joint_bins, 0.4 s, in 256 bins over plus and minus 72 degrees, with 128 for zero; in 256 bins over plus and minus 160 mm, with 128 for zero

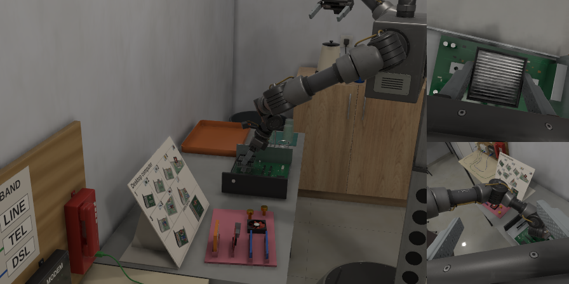R joints 123 30 -67 142 -51 -2 -27, 332 25 668, 26 83 -50, 95 -30 -1, 110. L joints 61 14 -95 74 -56 -50 -28, 592 126 73, 46 11 -88, 23 -97 0, 70. Torso joints 860. Base. Camera -127 1975 893, 40 -85 -35, -90 -43 1

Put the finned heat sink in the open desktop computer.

128 128 128 128 128 128 128 255 127 128 127 126 131 129 126 138 128 128 128 128
